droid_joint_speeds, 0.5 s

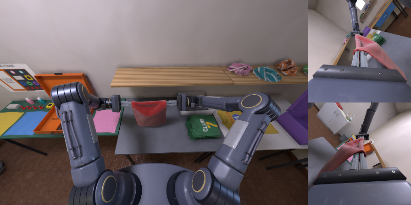R joints 27 50 19 88 51 75 168, 511 -87 327, -3 100 -6, 50 7 86, 4. L joints 5 49 -27 86 73 101 157, 506 155 326, 2 -100 -6, -50 4 -86, 3. Torso joints 592. Base. Head 0 48. Camera 53 0 844, 67 0 -74, 0 -100 0

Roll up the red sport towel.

[-0.09, 0.22, -0.06, -0.33, -0.07, 0.04, 0.09, 1.00, 0.04, 0.20, 0.03, -0.30, 0.04, -0.04, 0.10, 0.98, 0.000, 0.000, 0.000, 0.000, 0.00, 0.00]
